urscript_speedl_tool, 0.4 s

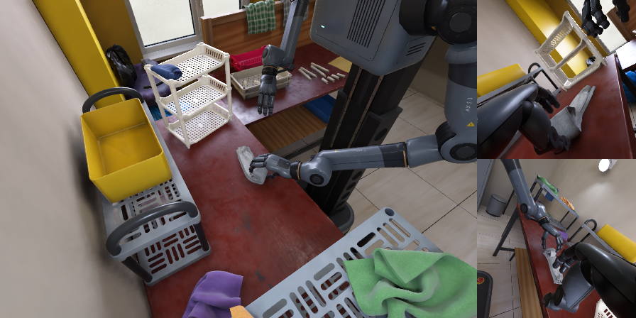R 111 611 815, -5 97 -25, -21 -25 -94, 52, tips 17 13 124, 27 81 125, 6 81 125, -16 81 121. L 71 701 556, -50 83 23, 76 55 -34, 57, tips 16 -10 123, 27 -84 125, 6 -84 125, -16 -84 121. Base. Camera 743, -2 75 66, 100 3 0

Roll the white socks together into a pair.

speedl(in_tool([0.000, 0.000, 0.000, 0.00, 0.00, 0.00]), a=5) # right
rq_move(117) # right
set_thumb([0.000, 0.000, 0.000]) # right
set_index([0.000, 0.000, 0.000]) # right
set_middle([0.000, 0.000, 0.000]) # right
set_ring([0.000, 0.000, 0.000]) # right
speedl(in_tool([0.001, 0.003, 0.015, 0.00, 0.00, 0.00]), a=5) # left
rq_move(103) # left
set_thumb([0.000, 0.000, 0.000]) # left
set_index([0.000, 0.000, 0.000]) # left
set_middle([0.000, 0.000, 0.000]) # left
set_ring([0.000, 0.000, 0.000]) # left
set_base([0.000, 0.000, 0.000])
